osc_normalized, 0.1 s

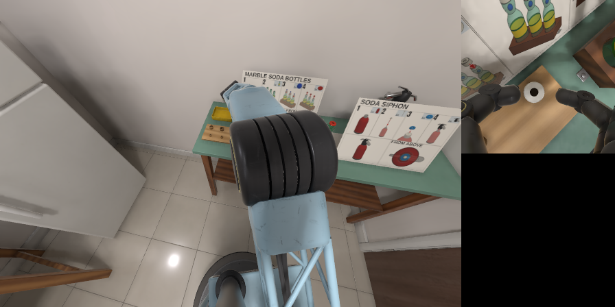R 157 845 66, 48 14 -86, 46 -88 11, 46, tips 0 -36 158, 30 122 159, 0 34 160, -30 124 158. Base. Head 83 55. Camera -52 275 676, 7 56 -82, 99 -12 0

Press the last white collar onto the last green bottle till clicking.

[0.003, 0.001, -0.018, 0.000, 0.000, 0.000, 0.40, 0.000, 0.000, 0.000, 0.000, 0.000, 0.000, 0.000, 0.000, 0.000, 0.000, 0.000, 0.000, 0.000, 0.000, 0.000, 0.000, 0.000]
